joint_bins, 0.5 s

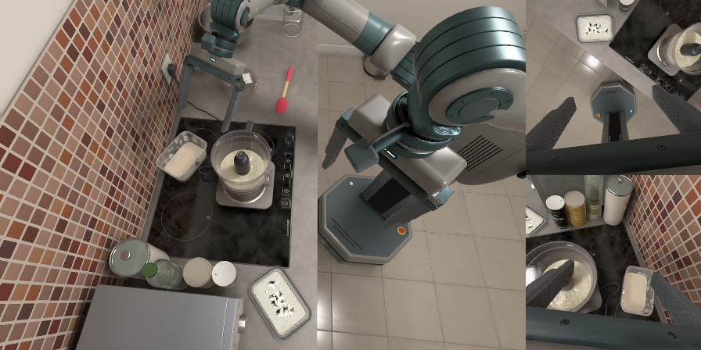R joints 133 74 -113 99 -82 70 2, 643 -503 359, 57 16 -81, 36 -93 6, 128. L joints 144 -9 -127 51 -24 99 -134, 577 -82 530, 0 0 -100, 0 -100 0, 128. Torso joints 767. Camera 814 -61 946, -28 -32 -91, -77 64 2

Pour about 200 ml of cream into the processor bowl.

136 125 117 127 125 126 134 255 128 128 128 128 128 128 128 255 128
